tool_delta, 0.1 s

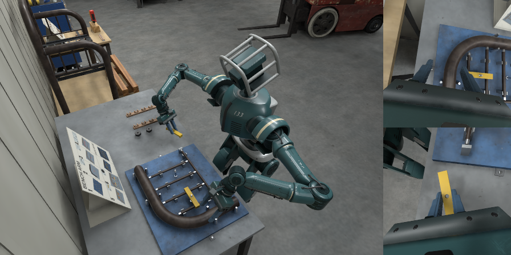R -119 1037 1132, 39 87 -31, -63 0 -77, 22. L 52 949 551, -51 83 -21, -40 -1 92, 68. Base. Camera 1100, -1 67 75, 100 1 0

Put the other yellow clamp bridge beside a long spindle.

R533524486498500504479 L500500500 B500500500
